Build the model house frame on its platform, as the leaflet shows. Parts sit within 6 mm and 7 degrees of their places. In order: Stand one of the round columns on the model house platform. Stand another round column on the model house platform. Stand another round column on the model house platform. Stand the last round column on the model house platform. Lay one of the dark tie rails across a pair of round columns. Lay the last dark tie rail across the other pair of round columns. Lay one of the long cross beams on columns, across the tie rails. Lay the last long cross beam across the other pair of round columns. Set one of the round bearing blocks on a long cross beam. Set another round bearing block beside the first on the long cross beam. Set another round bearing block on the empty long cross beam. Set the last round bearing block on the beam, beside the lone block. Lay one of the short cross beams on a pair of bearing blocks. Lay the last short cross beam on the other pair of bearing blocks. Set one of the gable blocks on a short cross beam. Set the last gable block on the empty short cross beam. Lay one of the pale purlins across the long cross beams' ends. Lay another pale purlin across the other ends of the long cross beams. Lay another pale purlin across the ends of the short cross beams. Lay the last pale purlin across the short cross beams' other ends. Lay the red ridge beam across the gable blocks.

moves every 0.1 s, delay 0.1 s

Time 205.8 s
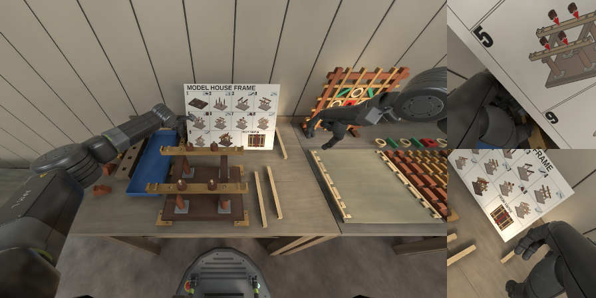C549 R572580330500600499458500591038t515520625i524574625m506573626r490540566l479539559e635546251 L447632392500600500503500400002t515466624i516442626m506456573r490460565l479461559e407574300 E500545

L499496499t503476491m500500497r500500497l501500497
L499488499m500500497r500500497
L499479498500501500500m500500497l501500498
L498474495500503500500m500500497r500500497l500500498
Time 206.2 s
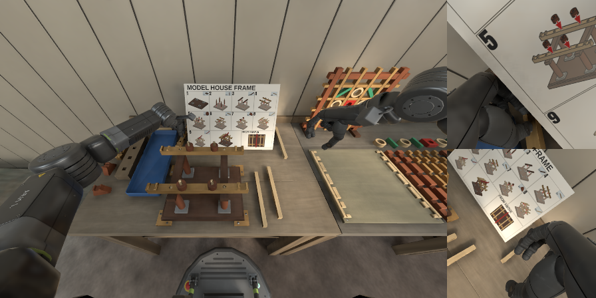C549 R573580330500600499458500591038t515520625i524574625m506573626r490540566l479539559e635546251 L447630392500600500503500400000t514464624i519442626m506456569r490460561l479461555e407573299 E500545

L494471488500507500500
L490467479500512500500t506477491m500500497r500499497l500500498
L488464473500516500500
L488462471500519500500t507477491m500500497r500499498l500499498e467482480
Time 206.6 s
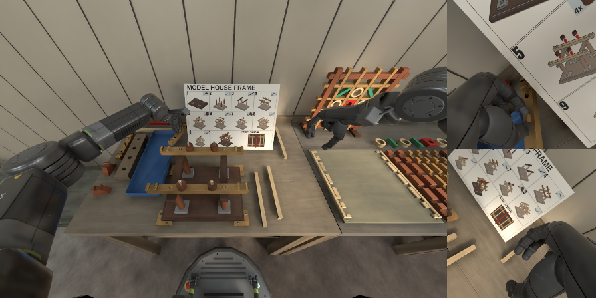C549 R572580330500600500458500591038t515520625i524574625m506573626r490540566l479539559e635546251 L444619386500600500492500400000t513464624i519442626m506456566r490459558l479461553e400569297 E500545

Re500496500 L490464470500520500500e471482481
L492465471500520500500
L496468472499520499500t507477491m500499499r499499499l500499499
L499468474499520499500
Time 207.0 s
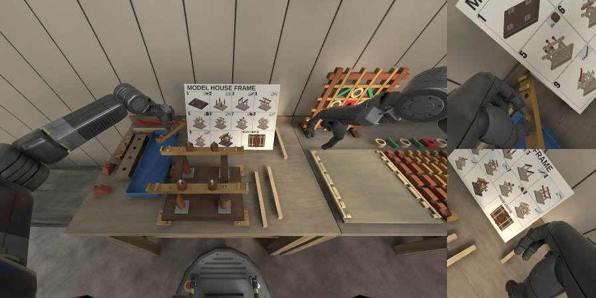C549 R573580330500600500458500591038t515520625i524574625m506573626r490540566l479539559e635545251 L441606376499600501466500406000t514464624i519442626m506456564r490459557l478460552e388563289 E500545

L504469475499520500500
L508471476500520500500
L512472477500520500500
L517475479499520500500
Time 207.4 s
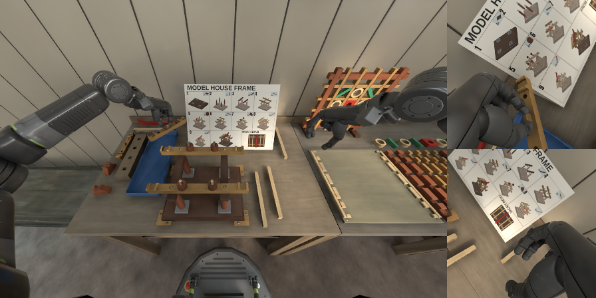C549 R573580330500600499458500591038t515520625i524574625m506573626r490540566l479539559e635545251 L443594366500600500442500419001t516465624i519442626m506455563r490458556l478459551e383559285 E500545

L520476481499519500500t506477491r500499499l500499500
L523476482499520499500
L523476483500520499500
L523475482500520500500
